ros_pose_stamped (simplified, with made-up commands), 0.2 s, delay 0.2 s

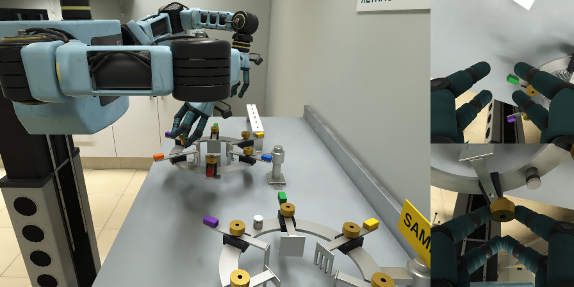R 271 7 163, -52 -19 -83, 33 -94 1, 18, tips 18 -17 130, 19 18 131, -19 5 126, -19 -5 126. L 415 291 215, -15 -8 -98, 45 -89 0, 24, tips 18 20 131, 19 -20 131, -19 -20 131, -19 20 131. Base. Camera 382 -721 452, -3 92 -39, 100 3 0
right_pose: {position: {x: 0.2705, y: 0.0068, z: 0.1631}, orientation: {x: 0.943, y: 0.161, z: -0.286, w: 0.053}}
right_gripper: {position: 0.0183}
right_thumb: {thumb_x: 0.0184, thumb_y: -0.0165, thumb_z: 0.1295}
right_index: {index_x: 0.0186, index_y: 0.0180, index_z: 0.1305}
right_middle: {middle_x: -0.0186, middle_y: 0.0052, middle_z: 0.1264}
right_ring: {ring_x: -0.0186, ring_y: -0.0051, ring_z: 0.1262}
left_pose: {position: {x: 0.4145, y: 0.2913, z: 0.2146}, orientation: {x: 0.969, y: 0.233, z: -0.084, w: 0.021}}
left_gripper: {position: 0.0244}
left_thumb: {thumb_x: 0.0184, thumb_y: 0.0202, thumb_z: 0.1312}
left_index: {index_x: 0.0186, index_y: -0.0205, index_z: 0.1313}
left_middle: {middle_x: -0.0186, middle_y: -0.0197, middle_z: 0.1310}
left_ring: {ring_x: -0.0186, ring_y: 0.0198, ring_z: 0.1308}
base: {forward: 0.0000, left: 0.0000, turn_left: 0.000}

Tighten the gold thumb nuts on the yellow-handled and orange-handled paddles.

right_pose: {position: {x: 0.2453, y: 0.0122, z: 0.1583}, orientation: {x: 0.940, y: 0.175, z: -0.287, w: 0.055}}
right_gripper: {position: 0.0036}
right_thumb: {thumb_x: 0.0184, thumb_y: 0.0040, thumb_z: 0.1201}
right_index: {index_x: 0.0186, index_y: -0.0160, index_z: 0.1116}
right_middle: {middle_x: -0.0186, middle_y: -0.0138, middle_z: 0.1148}
right_ring: {ring_x: -0.0186, ring_y: 0.0138, ring_z: 0.1147}
left_pose: {position: {x: 0.4150, y: 0.2906, z: 0.2147}, orientation: {x: 0.969, y: 0.233, z: -0.084, w: 0.021}}
left_middle: {middle_x: -0.0186, middle_y: -0.0192, middle_z: 0.1310}
left_ring: {ring_x: -0.0186, ring_y: 0.0192, ring_z: 0.1307}
base: {forward: 0.0001, left: 0.0000, turn_left: 0.000}
